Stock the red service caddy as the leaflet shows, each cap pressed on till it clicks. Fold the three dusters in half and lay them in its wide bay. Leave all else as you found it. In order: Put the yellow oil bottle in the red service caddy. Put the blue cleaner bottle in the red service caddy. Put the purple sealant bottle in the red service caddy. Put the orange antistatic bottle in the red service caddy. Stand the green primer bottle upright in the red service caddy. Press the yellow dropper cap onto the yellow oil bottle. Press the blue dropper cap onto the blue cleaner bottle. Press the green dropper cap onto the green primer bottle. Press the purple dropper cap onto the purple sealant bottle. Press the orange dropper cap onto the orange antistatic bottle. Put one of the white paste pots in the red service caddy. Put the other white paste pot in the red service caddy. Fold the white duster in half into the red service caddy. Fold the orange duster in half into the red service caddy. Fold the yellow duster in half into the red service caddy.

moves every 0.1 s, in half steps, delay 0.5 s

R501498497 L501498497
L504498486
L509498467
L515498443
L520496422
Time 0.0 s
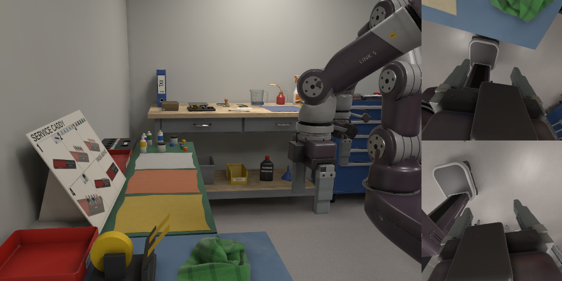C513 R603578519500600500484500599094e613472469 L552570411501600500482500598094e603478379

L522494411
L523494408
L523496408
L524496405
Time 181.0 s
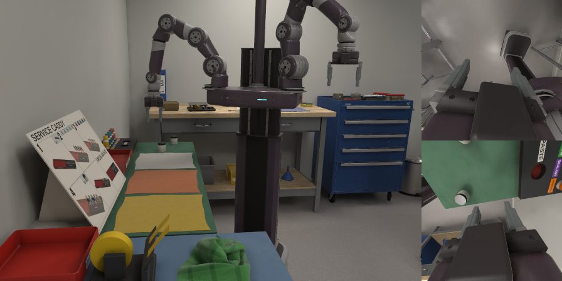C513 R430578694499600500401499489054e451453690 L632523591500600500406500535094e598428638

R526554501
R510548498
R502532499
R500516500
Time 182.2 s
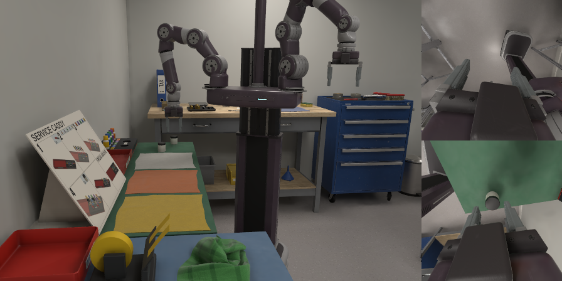C513 R452591695500600500401500489054e447464697 L633523591500600500406500535094e598428638

hold
hold
R500506500
R500514500
R502522499
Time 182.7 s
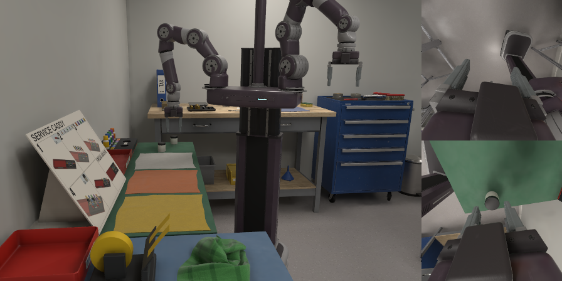C513 R452591695500600500401500489054e447464697 L632523591500600500406500535094e598428638

R502528499
R502530499
R500528500498500501500
R499522498
R502514499
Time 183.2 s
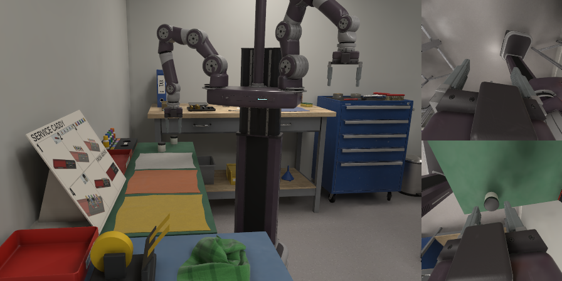C513 R451593695500600500401500489054e445467698 L633523591500600500406500535094e598428638

hold
R502500499
hold
hold
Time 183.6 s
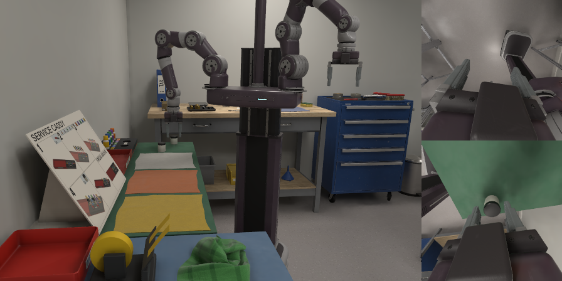C513 R451600695500600499401500489054e443473699 L632523591500600500406500535094e598428638

hold
R500498500500500500493
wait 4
R501500497500500500493
hold
R502498499500500500493
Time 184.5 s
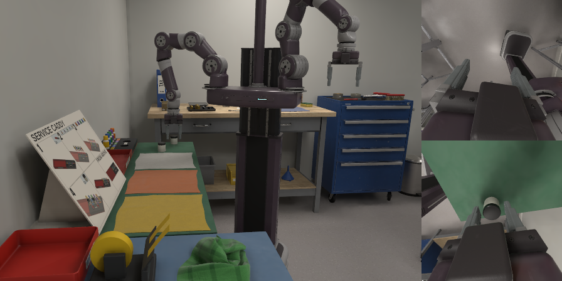C513 R452601695500600499401500489054e443474699 L632523591500600500406500535094e598428638

hold
R500498500500500500493
hold
hold
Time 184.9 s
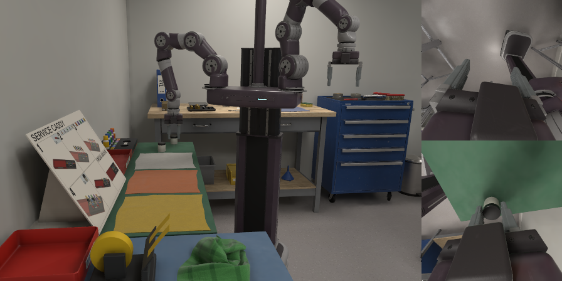C513 R452601695500600499401500489040e443474699 L632523591500600500406500535094e598428638

R502498499502500499504
hold
R501498497500500500500
hold
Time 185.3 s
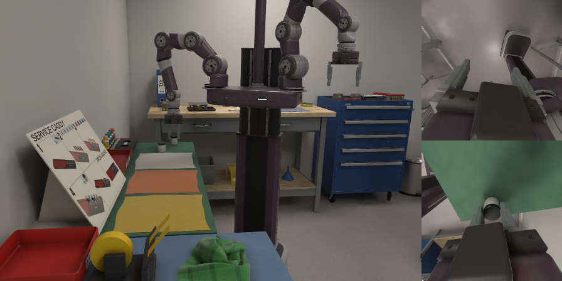C513 R451601695500600499401500489037e443474699 L632523591500600500406500535094e598428638

hold
hold
hold
R502482499
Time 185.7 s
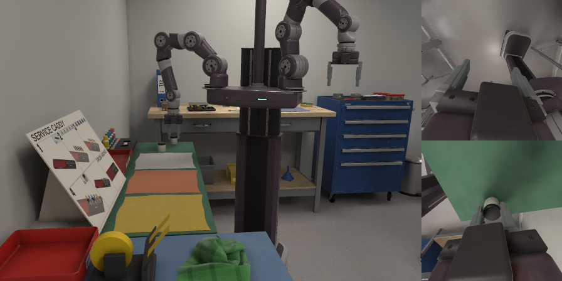C513 R452601695500600500401500489037e443474699 L632523591500600500406500535094e598428638

R502462499
R502442499
R500430500
R492430496
R483440494500500500500
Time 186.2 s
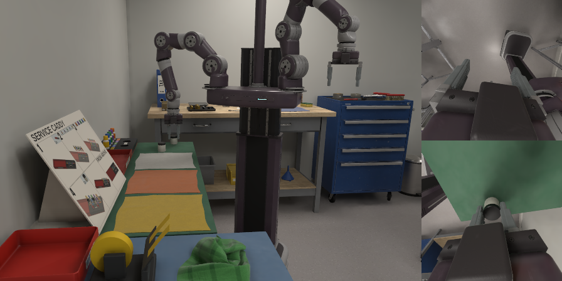C513 R452601695500600500401500489037e443473699 L632523591500600500406500535094e598428638

R462460488
R443480485
R431494481
R427498480
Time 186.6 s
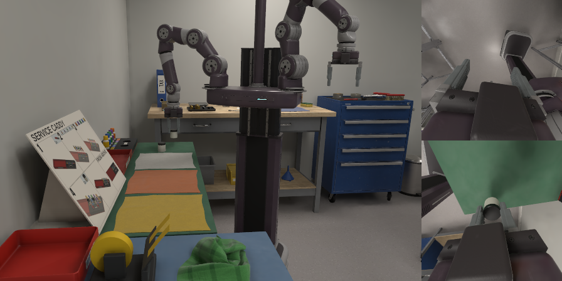C513 R451589695500600500401500489037e450459696 L632523591500600500406500535094e598428638

R427500480
R424498479
R424498479
R426498478501500502500
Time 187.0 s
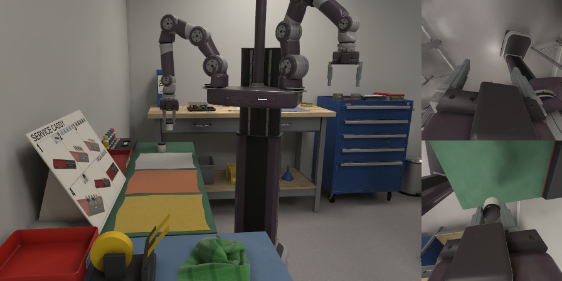C513 R442581693500600500401500489037e450455690 L633523591500600500406500535094e598428638

R427498480
R427498480
R424498479
R427498480
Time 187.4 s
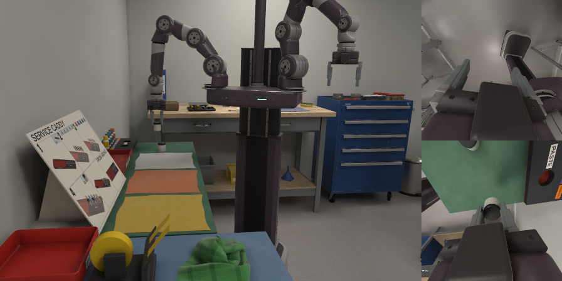C513 R426581689500600500401500489037e445457685 L632523591500600500406500535094e598428638

R427498480
R429500479
R443518485
R464534490
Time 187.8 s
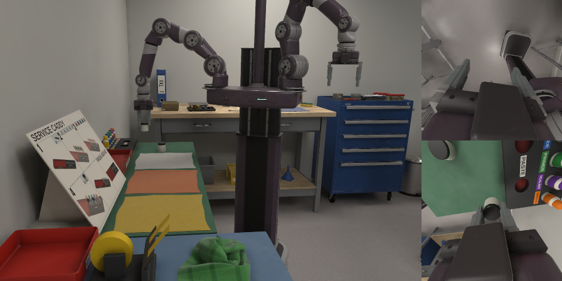C513 R411581684500600500401500489037e441462681 L632523591500600500406500535094e598428638

R483538495
R497528499
R504514501
R503502501
